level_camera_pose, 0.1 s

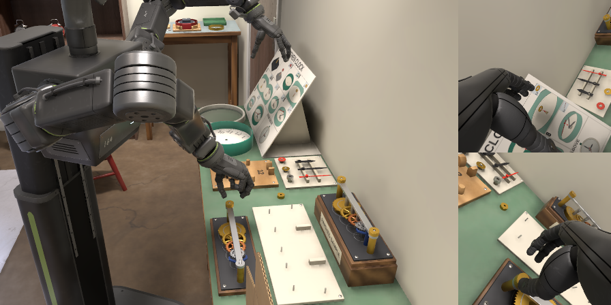R 7 599 886, 0 100 0, 99 0 16, 31, tips 11 18 104, 21 62 105, 4 61 105, -8 34 51, -18 33 46. L 117 380 1277, 0 100 0, -95 0 32, 81, tips 13 10 103, 18 -89 104, 3 -90 105, -11 -90 102, -24 -88 86. Base. Camera 694, 0 48 88, 100 0 0
R502650472500600500599500516031t500500500i500500500m500500500r500500500l500500500 L529595569500600500405500532081t500500500i500500500m500500500r500500500l500500500 B500500500

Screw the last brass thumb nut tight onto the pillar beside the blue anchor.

R512649481500600500597500524032t500499500i500501500m500501500r500500502l500500503
